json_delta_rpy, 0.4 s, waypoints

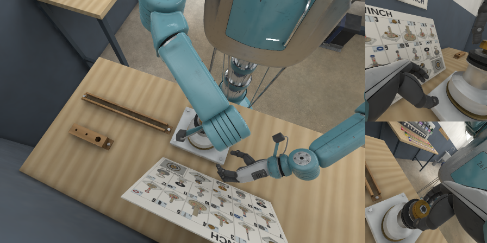R 423 -52 207, -1 0 -100, -93 -36 0, 56, tips 15 11 124, 21 82 126, 4 82 125. L 500 58 82, -26 -66 -71, -92 39 -3, 54, tips 15 -12 124, 21 -81 125, 5 -81 126. Base. Camera 643 -20 725, -32 -17 -93, -39 92 -4

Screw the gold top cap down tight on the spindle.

{"right": {"position": {"x": 0.6, "y": -0.4, "z": 0.1}, "rotation": {"roll": -0.2, "pitch": -0.2, "yaw": 0.0}, "grip": 0.48, "thumb": {"thumb_x": 0.0, "thumb_y": 5.0, "thumb_z": 0.0}, "index": {"index_x": 0.0, "index_y": -5.0, "index_z": 0.0}, "middle": {"middle_x": 0.0, "middle_y": -5.0, "middle_z": 0.0}}, "left": {"position": {"x": 0.0, "y": -0.1, "z": 0.0}, "thumb": {"thumb_x": 0.3, "thumb_y": 0.0, "thumb_z": -0.3}, "index": {"index_x": 0.0, "index_y": -0.2, "index_z": 0.0}, "middle": {"middle_x": 0.0, "middle_y": 0.8, "middle_z": -0.1}}, "base": {"forward": 0.2, "left": -0.1, "turn_left": 0.0}}
